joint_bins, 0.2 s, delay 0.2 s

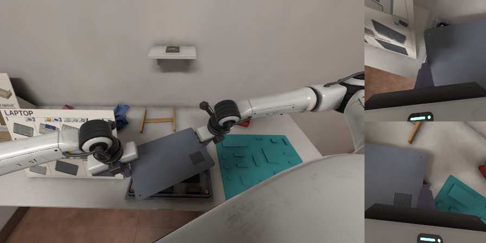R joints 82 65 -103 129 -121 73 71, 396 -260 874, 26 -3 -97, -1 -100 2, 0. L joints 85 27 -101 111 -103 80 -94, 399 83 876, 7 3 -100, 1 -100 -2, 0. Torso joints 399. Base. Head -24 47. Camera 141 -31 1368, 63 -28 -73, -41 -91 0

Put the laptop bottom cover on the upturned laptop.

128 128 128 127 128 127 127 0 128 127 128 127 128 128 128 0 128 128 128 128 128 128
